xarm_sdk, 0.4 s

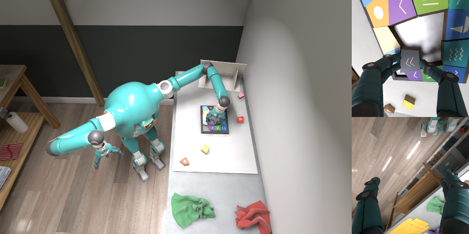R 333 -341 260, 0 0 -100, 0 100 0, 126, tips 0 -75 146, 12 74 147, -12 74 147. L 411 394 51, -15 -17 -97, 80 56 -22, 35, tips 0 26 145, 12 -25 146, -12 -27 146. Base. Camera 1027 -385 1412, -48 36 -80, 62 79 -2
right.set_servo_cartesian([333.0, -340.6, 260.0, -180.0, -0.3, 180.0])
right.set_gripper_position(850)
right.move_thumb(0.0, -74.9, 145.6)
right.move_index(11.5, 73.7, 146.7)
right.move_middle(-11.5, 73.6, 146.7)
left.set_servo_cartesian([410.6, 394.3, 51.4, -167.0, 3.0, 126.0])
left.set_gripper_position(237)
left.move_thumb(0.0, 26.1, 144.9)
left.move_index(11.5, -25.4, 146.5)
left.move_middle(-11.5, -26.9, 146.4)
base.move(0.0, 0.0, 0.0)

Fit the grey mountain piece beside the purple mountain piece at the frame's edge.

right.set_servo_cartesian([332.8, -340.7, 260.0, -180.0, -0.3, 180.0])
left.set_servo_cartesian([410.4, 392.2, 50.2, -166.7, 3.1, 126.0])
left.set_gripper_position(145)
left.move_thumb(0.0, 24.2, 144.4)
left.move_index(11.5, -23.9, 146.0)
left.move_middle(-11.5, -25.4, 145.9)
base.move(0.2, -0.2, 0.0)
